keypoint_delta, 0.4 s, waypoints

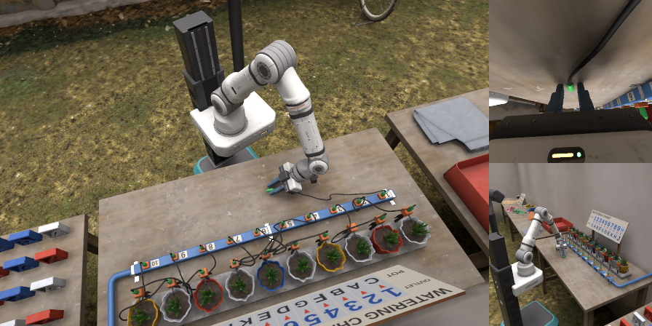R 64 953 459, -71 70 -11, 16 1 -99, 24. Base. Camera 969, -4 85 52, 100 5 0

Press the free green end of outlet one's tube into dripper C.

R500500500504500476496500524 B500500500
